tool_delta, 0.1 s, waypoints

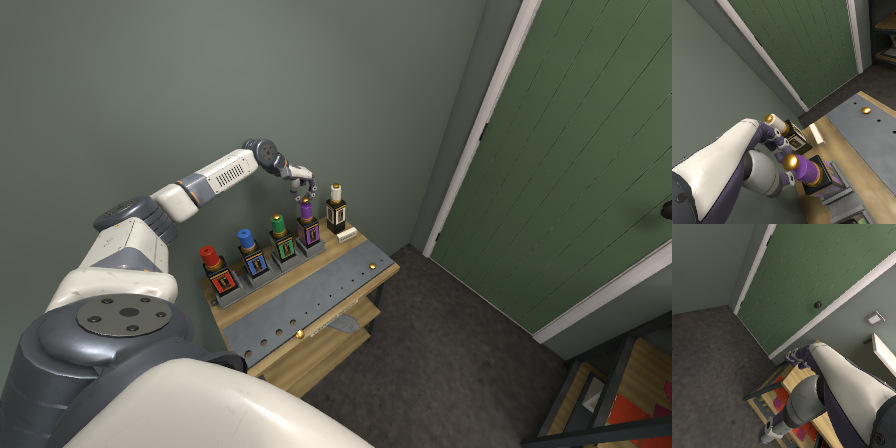R 587 373 -4, 0 100 0, 53 0 85, 96, tips 15 -12 123, 21 106 124, 4 106 125, -13 107 122, -28 104 102. L -107 497 645, 3 100 0, -79 2 -62, 19, tips 15 -29 125, 24 -65 125, 6 -60 125, -10 -41 61, -22 -40 55. Base. Head 32 44. Camera 765, 0 69 72, 100 0 0

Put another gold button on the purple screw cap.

R500501499 L497501508500501500486t500495499i500503500m500501500r500500500l500500500 B500500500
